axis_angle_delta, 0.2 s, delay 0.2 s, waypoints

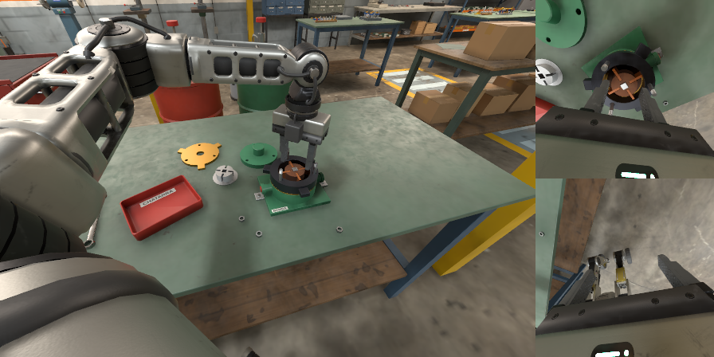R 341 -215 1067, 0 0 -100, 0 -100 0, 110. L 486 218 954, 0 0 -100, 9 -100 0, 53. Base. Head 34 43. Camera 109 46 1273, 61 41 -68, 56 -83 0

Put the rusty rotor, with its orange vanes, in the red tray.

right position: 0.0 0.0 0.0
left position: -0.4 -0.3 -2.0; rotation: -0.34 -0.85 -0.39 0.1
base: 0.0 0.0 0.0
head: -0.5 0.0
